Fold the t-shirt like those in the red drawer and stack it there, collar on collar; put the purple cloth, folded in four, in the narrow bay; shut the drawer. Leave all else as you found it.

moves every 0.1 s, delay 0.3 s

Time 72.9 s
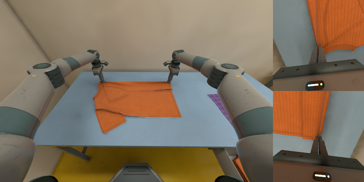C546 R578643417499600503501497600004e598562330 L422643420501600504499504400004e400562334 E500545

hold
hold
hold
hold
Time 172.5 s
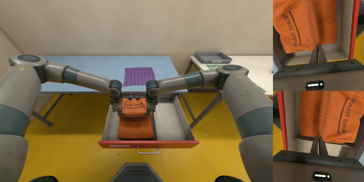C546 R521654338500600500502500600005e602563329 L471654339500600500498500400005e393551332 E500545

R500521471 L500521471e505518501
R500521471 L500521471
R500522471 L500521471
R500521472 L500521471
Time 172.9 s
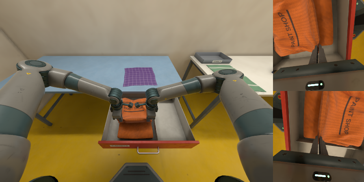C546 R521661330500600500502500600005e602568329 L471661330500600500498500400005e393557332 E500545

R500520473 L500520473
R500518475e496516498 L500518475
R500514478 L500514479
R500510484 L500510484
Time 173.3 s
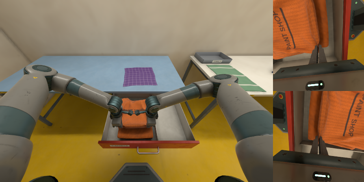C546 R521667321500600500502500600005e601574328 L470667322500600500498500400005e394563332 E500545

R500506489 L500506490
hold
hold
hold
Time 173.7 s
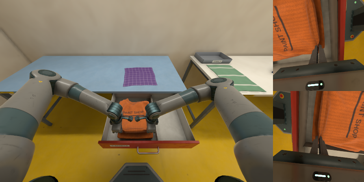C545 R521672315500600500502500600005e600579327 L470672316500600500498500400005e395568332 E500545

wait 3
R501499500
hold
hold
R500500500
hold
hold
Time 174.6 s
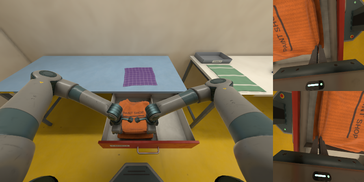C546 R521673314500600500502500600005e600580327 L470672315500600500498500400005e395569332 E500545

R500499499
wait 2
R500499497 L500500497
R501500495 L500500494
R501501491 L501501491
R501502489 L501502489
R501503488 L502504488
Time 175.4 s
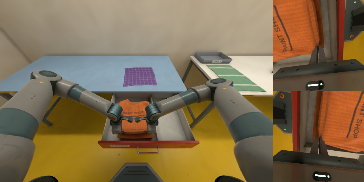C546 R521673315500600500502500600005e600580327 L470673315500600500498500400005e395569332 E500545

R501504488 L501505488
R501506488 L501506488
R501507489 L501507489
R501508491 L500507491
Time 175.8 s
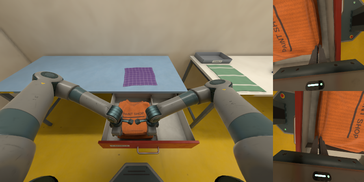C545 R521673312500600500502500600005e600581327 L471673312500600500498500400005e396571332 E500545

R500508492 L500508492
R500507494 L500507494
R500506495
L500503497
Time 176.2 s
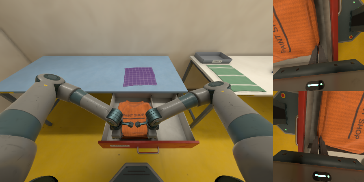C545 R521676309500600500502500600005e600584326 L471676309500600500498500400005e397574332 E500545

hold
hold
hold
R501501498499500500521 L500500499499500500521
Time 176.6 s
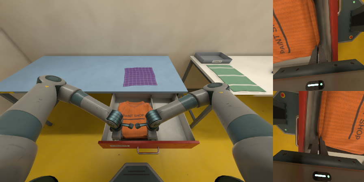C545 R521677308500600501502499600005e600585326 L471677308500600500498500400005e397576331 E500545

R501500498 L500499499
hold
R500497500 L500497500
R500491500 L500491499e502492502
R500483500e499486505 L500483499e501484503
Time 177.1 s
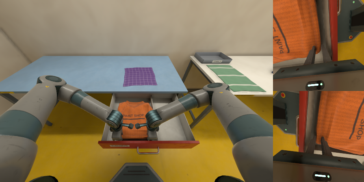C545 R521677308500600500501500600026e600585326 L471677308500600500498500400026e397576331 E500545

R500470500 L500470500
R500459501 L500459502
R500452503 L500452503
R500449506 L500449506
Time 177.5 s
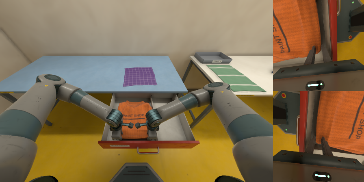C545 R521675308500600500502500600026e600584326 L471675308500600500498500400026e397574332 E500545

R500449510 L500449509
R501450513e504459504 L499450514
R503452519 L498452518500500501500
R505455523 L498455523
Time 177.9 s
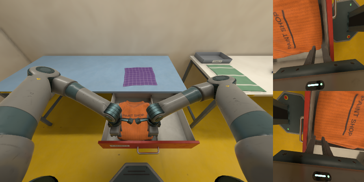C545 R521662309499600500502500600026e601575328 L471662309500600500498500400026e396563333 E500545

R507458528 L498458528
R509461532 L497461532
R510464536 L497464535
R511467538 L496467537e490473492
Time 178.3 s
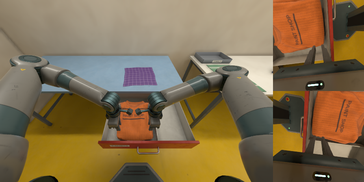C545 R522647314500600500501500600026e603562329 L471647315500600500498500400026e393550332 E500545

R512471540 L496471539
R514473542e513479492 L495474541
R514476544 L495477543
R515479545501499500500 L495479544501499500500
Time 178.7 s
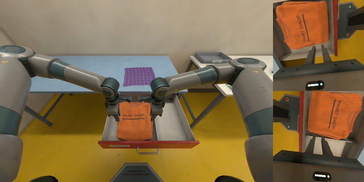C545 R525636325500600500501500600026e608553327 L470636325500600500498500400026e390541329 E500545

R515481546 L494481545
R516484546 L494483545e502494500
R515486544 L494486543e505496502
R513489540 L495489540e506497503
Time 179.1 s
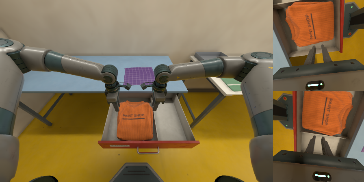C546 R529628338499600500501500600026e612547324 L468628338500600500499500400026e388536328 E500545

R511492532 L496492532
R508494524 L497494524
R505496515 L498496514
R503498507500500499500
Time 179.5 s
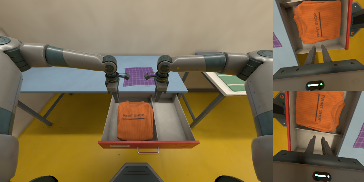C546 R534624352499600500501500600026e614545323 L467624352500600500499500400026e389534328 E500545

hold
L500499500
R500499499
hold
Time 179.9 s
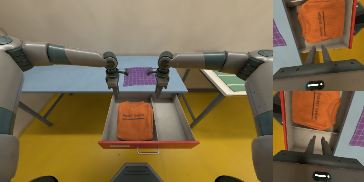C546 R536623358499600500501500600026e613545323 L466623358500600500499500400026e390534328 E500545

R500499499500499500534 L500499499500500500540
R501499496500496500500 L497499499500500500540
R502499492500491500500 L494500499500500500540
R504500487501486500500 L491501500500500500529
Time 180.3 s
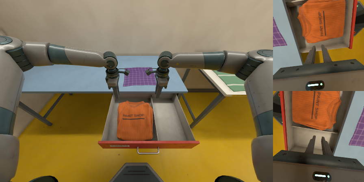C546 R536623358500600500501500600026e613545323 L466623359500600500499500400029e390534328 E500545

R506501483501481500500 L488502500
R507503481500478500500 L487503500
R507504480500476500500 L486504500
R507506481500475500500 L486506500
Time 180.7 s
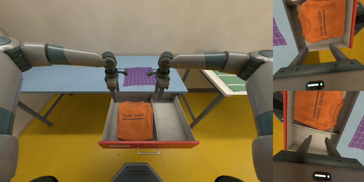C546 R537623356500600500491500600060e614545323 L465623359500600500499500400095e389535327 E500545

R507507481500475500500 L486507500
R506509481499475500500e508503495 L487509499
R506510482499476500500 L488510499
R506511483500476500500 L489512499
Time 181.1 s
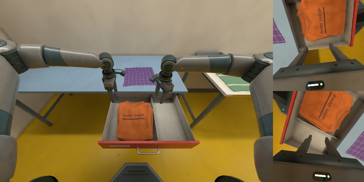C546 R539625351500600501466499594060e618546320 L460625359500600500499500400095e385536326 E500545

R505512483500476500500 L489513500e495506498
R505514483500475500500 L490514500
R505515483500475500500 L491515500
R505516484500475500500 L492516500500501500500
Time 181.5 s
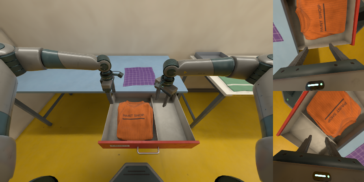C546 R541628345500600500443500582060e620547319 L457628359500600500499500400095e382538325 E500545

R504517485500476500500 L492517499
R504518486500476500500 L492519499
R503520486500476500500 L493520499
R503521486500475500500 L494521500
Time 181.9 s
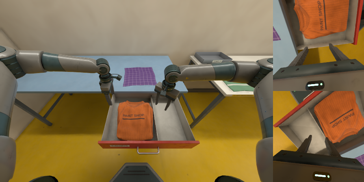C546 R542633341500600500423500564060e623550317 L454633360500600500499500400095e381540324 E500545

R502522486500475500500 L495522499
R502523486500475500500 L496523500
R502524487500476500500e499512500 L497524499
R501526488500476500500e498511501 L498525499
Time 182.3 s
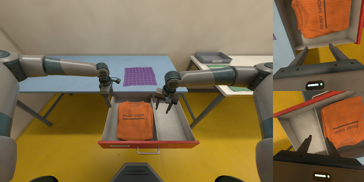C546 R543639337500600500409500542060e624554316 L452639360500600500498500400095e380544324 E500545

R501528488500477500500 L498526499
R501535488500481500500 L499532499
R501543488500486500500 L499539499e506521505
R500549489 L500543499
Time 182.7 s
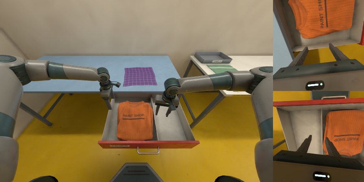C546 R544647333500600500401500517060e624557316 L451647360500600500498500400095e380548324 E500545

R500549491 L500543499
R500541494 L500536499
R500532495 L500528499
R500520496 L500516499
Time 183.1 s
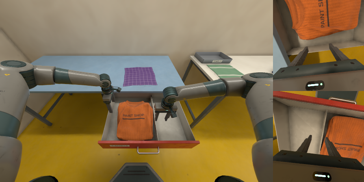C546 R544660330500600500400500502060e624564316 L451658360500600500498500400095e381554326 E500545

L500508499
hold
hold
hold
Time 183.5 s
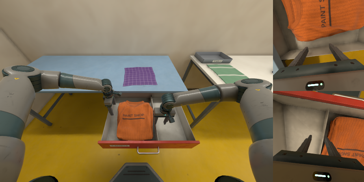C546 R544670328500600500400500501060e622571316 L451667360500600500498500400095e383560326 E500545

hold
R499501498 L499503499
R499504496 L499507499
R498507493 L498512499
R498510492 L499516499
R498513493 L499519499
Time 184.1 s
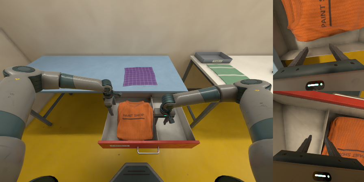C546 R544670328500600500400500502060e622572316 L451668360500600500498500400095e383561326 E500545

R499515495e495508501 L499521499e506512502
R500516497 L499521499
R500517499 L499521499
R500518500 L500521499
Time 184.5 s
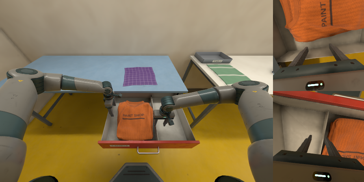C546 R543673327500600500400500502060e622575316 L450672360500600500498500400095e384564327 E500545

R500518502 L501521499
R500515506 L501518500
R499511511 L500514499
R499506516 L500509499
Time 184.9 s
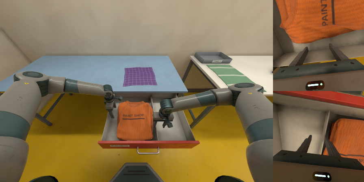C546 R543679326500600500400500502060e621578316 L450680360500600500498500400095e385568327 E500545

R499502518 L500505499
R499500520 L501503499
R499499521 L501502499
R498499522 L501501499
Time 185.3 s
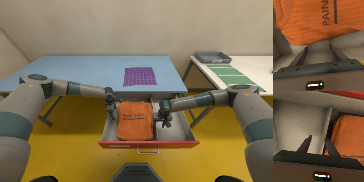C546 R543683329500600500400500502060e619580316 L450685360500600500498500400095e386571327 E500545

R499499521
R499499521 L501500499
R499499521 L502500499
R499499521
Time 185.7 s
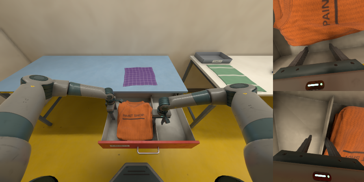C546 R543684336500600500400500502060e618579317 L450686360500600500498500400095e387572327 E500545

R499499521
R499499521 L502499499
R499499522 L502499499
R499499522 L504499499
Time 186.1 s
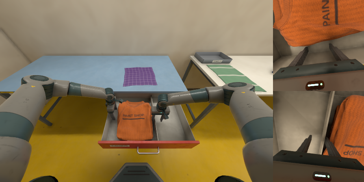C546 R543684342500600500400500502060e616579319 L451686360500600500498500400095e387572327 E500545

R500499522 L504499499
R500499522e489497507 L506499499
R499499521 L506499499
R499499521 L508499500
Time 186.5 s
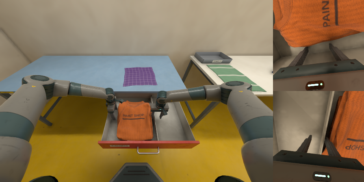C546 R543684349500600499400500502060e614578320 L451686360500600500498500400095e388572327 E500545

R500499521 L508499500
R500499521 L509499500
R500498521 L509499499
R499498521 L510498499
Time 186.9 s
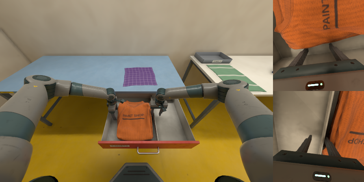C546 R543684356500600500400500501060e611578322 L453686360500600500498500400095e389573328 E500545

R499498521 L511497499
R498497519 L510493499
R497496515 L508489499
R494494511 L508486499e505492504
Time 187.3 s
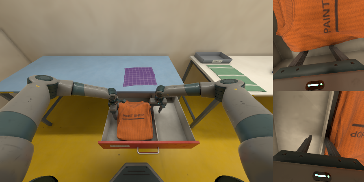C546 R543684362500600500400500502060e608578324 L456686360500600500499500400095e391573329 E500545

R491493508 L510486499e507492505
R489493505 L511489499
R488494502 L512492499
R488496501
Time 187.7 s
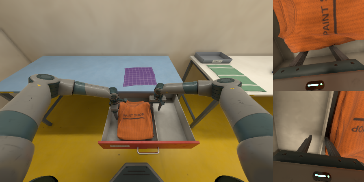C546 R543683368500600499400500502060e605578325 L458684360499600500499500400095e392572330 E500545

R490497500
hold
hold
hold
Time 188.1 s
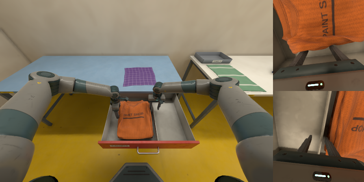C545 R541682370501600500400501502059e603577326 L461681360498600501500501400095e394570331 E500545

hold
hold
hold
R506498499 L493498499
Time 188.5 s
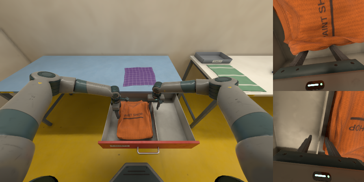C546 R539681369500600500400500502060e603577326 L462681360500600500499500400095e394570331 E500545

R511496499 L486496499
R514489499 L479489499
R512480499 L477480498
R509470499 L481470499
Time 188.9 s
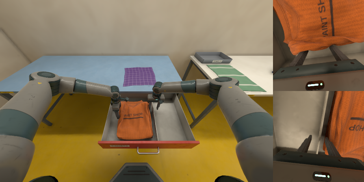C546 R540681369500600500400500502060e603577326 L461681360500600500498500400095e394570331 E500545

R507463499 L487463499e484476494
R506460498 L493460499e490474497
R507458499 L497459499
R507458498 L499458499
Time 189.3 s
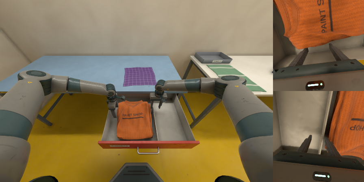C546 R543676369500600500400500502060e607574325 L455675360500600500498500400095e388567328 E500545

R507458498 L500458499
R506460498500504500500 L500460499
R504463498500509500500 L500463499
R502467498500515500500e504481499 L500467499
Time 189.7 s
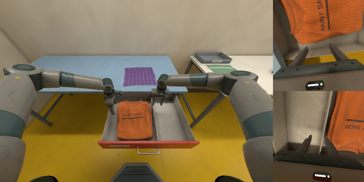C546 R545663369500600500400500502060e611567324 L453663360500600500498500400095e384559327 E500545

R501471498499520500500 L501471500
R500474498499523500500 L501473500
R500475499499524500500 L501475500
R500475499500525500500 L501476501e502485500
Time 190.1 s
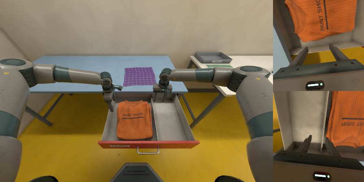C546 R547652369499600500401499511060e614561323 L453652360500600500498500400095e382553326 E500545

R500476499500525500500 L501476502
R500477498500525500500 L502477502
R500477498500524500500 L503477502
R500478499500524500500 L503478502
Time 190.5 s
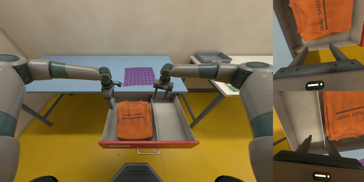C546 R547644369499600500407499536060e615556322 L454644360500600500498500400095e382548325 E500545

R500479499500525500500 L503479503
R500481499500525500500e498489501 L503480504
R500481499500525500500e498489501 L503481504
R500482499500525500500e499488500 L503482505
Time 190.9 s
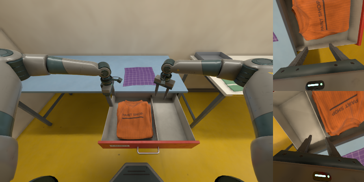C546 R547637369500600500419500559060e616552322 L454637361500600500498500400095e382543325 E500545

R500484498500525500500 L503484505
R500485498500524500500 L504485505500499500500
R500485498500524500500 L504486505
R500487499500524500500 L504487506
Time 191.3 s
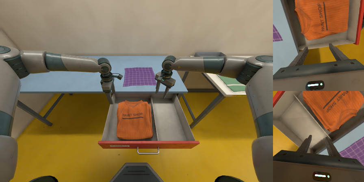C546 R547632369500600500438499579060e616549321 L455632363500600500498500400095e383541325 E500545

R500489499500525500500 L504489506
R499490499500525500500 L504490506
R499492499500525500500 L504492507
R499493499500523500500 L504493507
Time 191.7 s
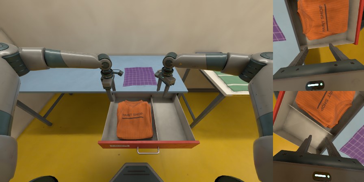C546 R547628368500600500461500592060e617546321 L457628365500600500499500400095e384538326 E500545

R500495499500521500500 L505495506
R500496499500517500500 L504497504
R500498499500513500500 L503498503
R500499499500508500500
